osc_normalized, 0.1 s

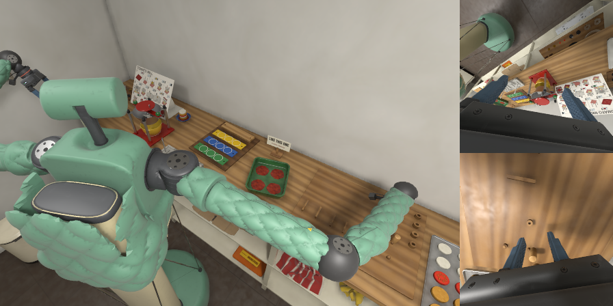R 219 -1076 111, 0 1 -100, 100 -6 0, 44. L 518 638 423, 12 -41 -91, 96 29 0, 110. Base. Camera -454 -516 1098, 70 13 -70, 17 -99 -1

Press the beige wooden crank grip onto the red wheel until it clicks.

[-0.048, -0.128, -0.034, 0.011, 0.002, 0.056, 0.20, -0.001, -0.003, 0.001, 0.000, 0.000, 0.000, -1.00, 0.000, 0.000, 0.000]
